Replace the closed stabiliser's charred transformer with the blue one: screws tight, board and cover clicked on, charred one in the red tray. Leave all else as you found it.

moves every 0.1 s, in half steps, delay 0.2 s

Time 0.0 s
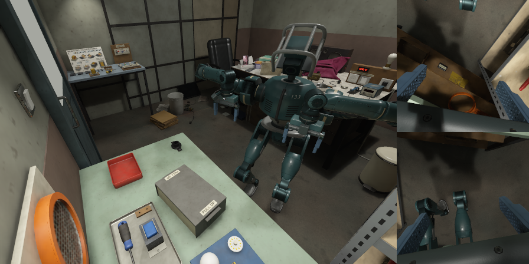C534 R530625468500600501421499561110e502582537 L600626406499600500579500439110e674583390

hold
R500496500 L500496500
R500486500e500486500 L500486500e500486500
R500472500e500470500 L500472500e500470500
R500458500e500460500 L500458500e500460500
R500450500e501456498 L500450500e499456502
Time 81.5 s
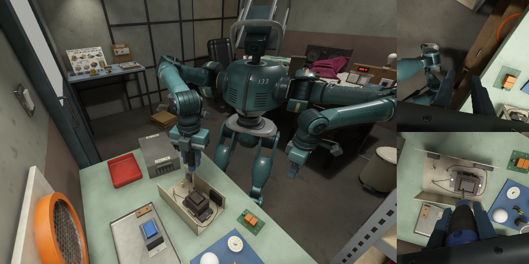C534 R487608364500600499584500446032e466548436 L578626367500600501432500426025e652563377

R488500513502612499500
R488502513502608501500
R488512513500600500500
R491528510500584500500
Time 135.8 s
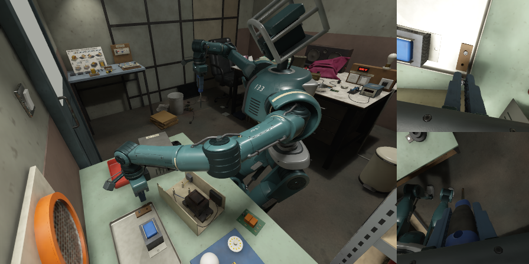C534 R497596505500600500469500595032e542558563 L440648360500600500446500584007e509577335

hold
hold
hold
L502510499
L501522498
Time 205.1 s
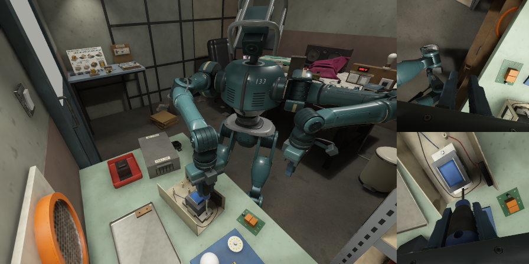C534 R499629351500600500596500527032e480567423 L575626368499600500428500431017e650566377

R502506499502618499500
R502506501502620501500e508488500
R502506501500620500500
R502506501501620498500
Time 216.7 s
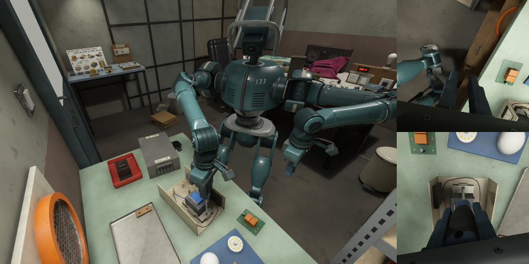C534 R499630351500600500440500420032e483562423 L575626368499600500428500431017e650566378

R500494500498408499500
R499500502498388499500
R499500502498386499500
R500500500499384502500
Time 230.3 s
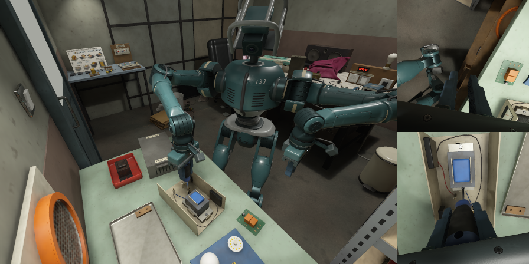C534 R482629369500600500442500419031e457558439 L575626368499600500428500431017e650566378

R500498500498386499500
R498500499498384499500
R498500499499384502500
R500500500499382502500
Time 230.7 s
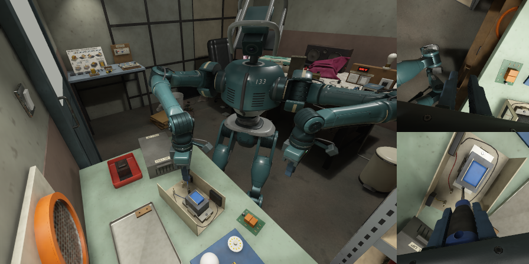C534 R482628369501600500514500401031e456561439 L575626368499600500428500431017e650566378

R500500500498384499500e498506499
R500500500498382499500
R500498500498382499500
R500500500499384502500
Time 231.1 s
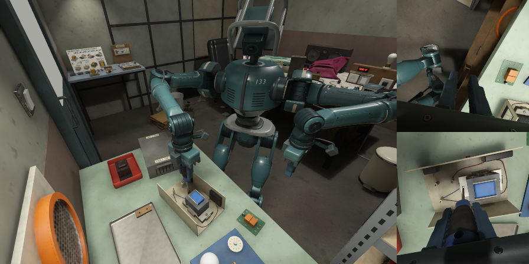C534 R482628369500600500585500447031e455563439 L575626368499600500428500431017e650567378

R498500499499384502500
R501500498498382499500
R500500500498384499500
R500500500500382500500
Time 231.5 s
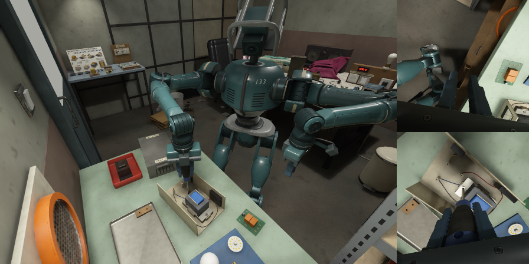C534 R482628369500600500595500531031e455566439 L575626368499600500428500431017e650566378

R500500500499382502500e501502498
R501500498498384499500
R500498500498382499500
R500500500500384500500
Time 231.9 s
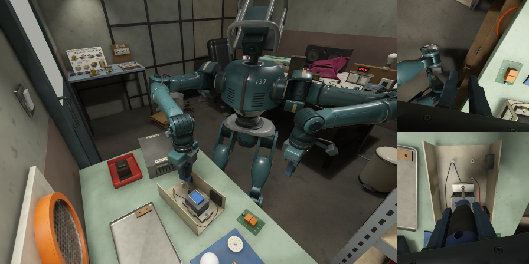C534 R482628369500600500536500593031e454567439 L575626368499600500428500431017e650566377

R502500501499382502500
R502500501499382502500
R500498500498384499500
R500498500498392499500
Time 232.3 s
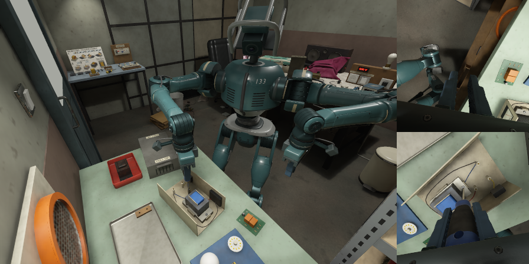C534 R482628369499600500452500588031e454569438 L575626368499600500428500431017e650566377

R500500500500432500500
hold
hold
hold
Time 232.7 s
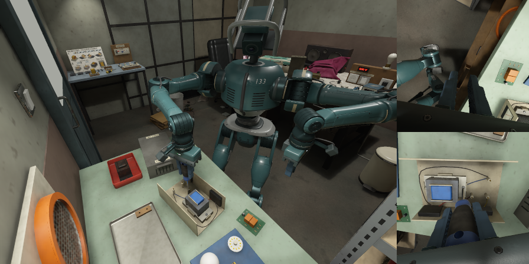C534 R482628369500600500414500552031e454571438 L575626368499600500428500431017e650566377

R499508502
R499516502500508500500e500498500
R500512500500548500500
R500508500502592501500
R500508500502614501500
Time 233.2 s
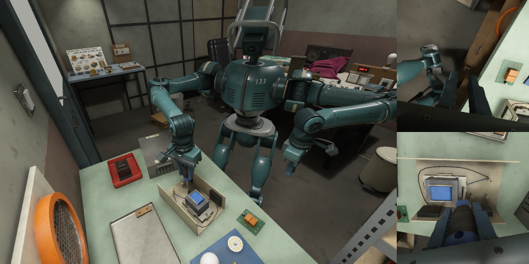C534 R482629369500600500418500557031e454570439 L575626368499600500428500431017e650566378

R498508499500618500500
R498508501501618498500
R498508501501618498500
R500508500502618499500
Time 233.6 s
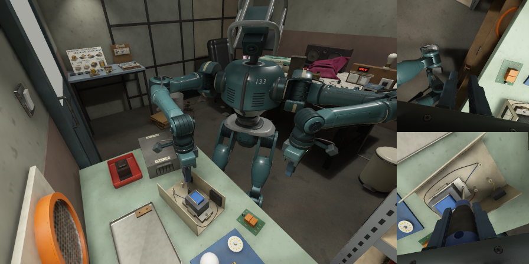C534 R482629369499600500487500599031e454569439 L575626368499600500428500431017e650566378

R500508500502620501500
R499508502502618501500e502490501
R499508502502618499500e502490501
R499508502502618499500e502490501
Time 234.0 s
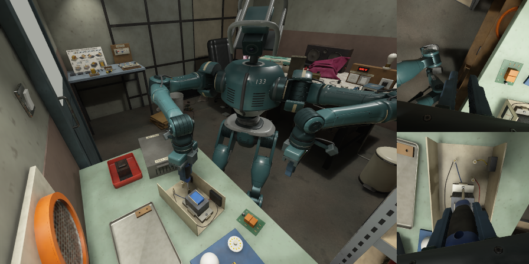C534 R482629369500600500568500574031e454567439 L575626368499600500428500431017e650566378

R499508502502620499500
R501508502502618499500
R501508502502618499500
R502508501502618499500
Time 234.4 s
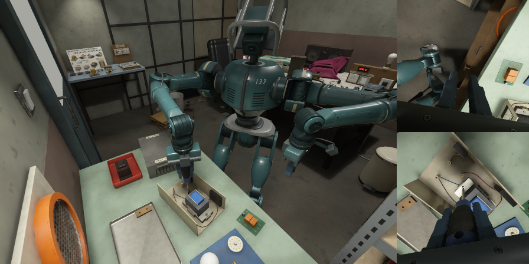C534 R482629369500600500600500495031e454565439 L575626368499600500428500431017e650566377

R502508501502620499500
R502508501502618499500
R502508501502618499500e506486500
R502508501502618499500
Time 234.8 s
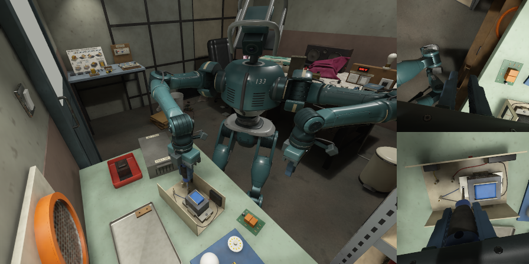C534 R482629369500600500560500420031e455563439 L575626368499600500428500431017e650566377

R502508501500618500500
R502508501500618500500
R502506501501610498500
R500500500501570498500
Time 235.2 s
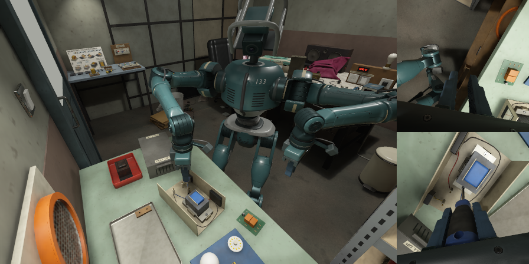C534 R482629370500600499478499403031e456560439 L575626368499600500428500431017e650566378

R500492500501520498500
R500490500500458500500
R500494500500408500500
R500500500500388500500
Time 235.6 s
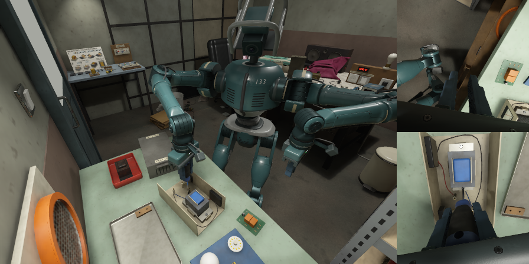C534 R482628370500600499446500416031e456559439 L575626368499600500428500431017e650566378

R498500499499384502500
R500500500498384501500
R500498500498382499500e498504499
R500500500500382500500
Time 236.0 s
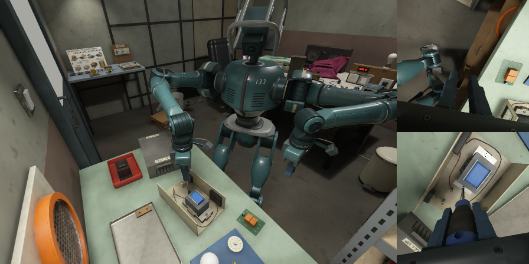C534 R482628370500600500524500403031e455562439 L575626368499600500428500431017e650566378

R500500500499384502500
R500500500498384501500
R499498498498384499500
R498500499500382500500
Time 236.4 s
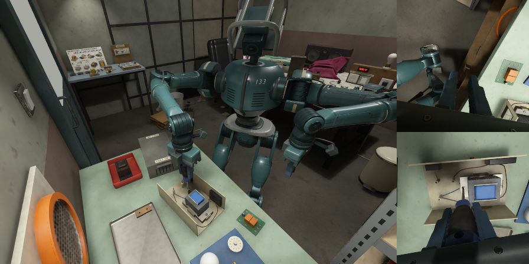C534 R482628370500600500590500456031e455564439 L575626368499600500428500431017e650566378

R500500500500384500500
R501500498498384499500
R500500500498382501500
R500500500498382501500
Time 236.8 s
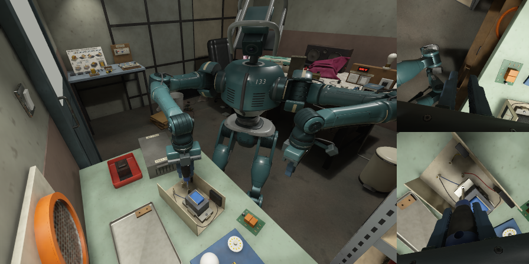C534 R482628369500600501591500541031e454567439 L575626368499600500428500431017e650566378

R500500500500384500500e500502500
R502500501500384500500
R502498499500382500500
R500500500500384500500
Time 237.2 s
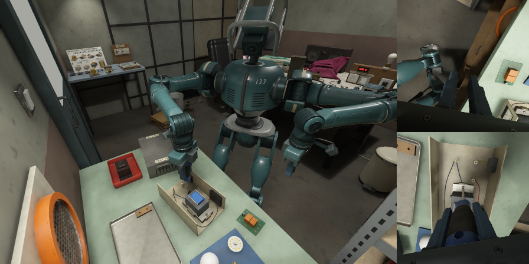C534 R482628369500600500526500597031e454568439 L575626368499600500428500431017e650566378

R500500500498384501500
R500500500498384501500
R502500501500388500500
R502508501500430500500
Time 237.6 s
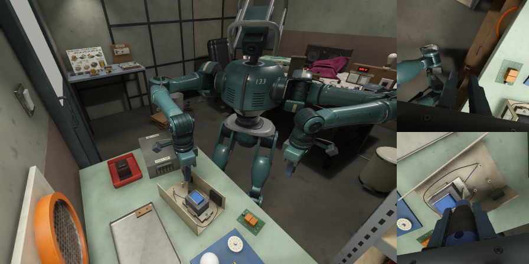C534 R482628369500600500443500582031e453570439 L575626368499600500428500431017e650566378

R500514500500484500500
R498512499500544500500e499496502
R500508500502592501500
R500508500502614501500
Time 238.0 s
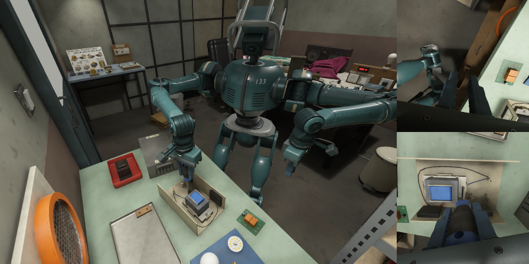C534 R482629369500600500418500557031e453571439 L575626368499600500428500431017e650566377

R498508499502620499500
R498508501501620498500
R499508502502620501500
R499508502502620501500
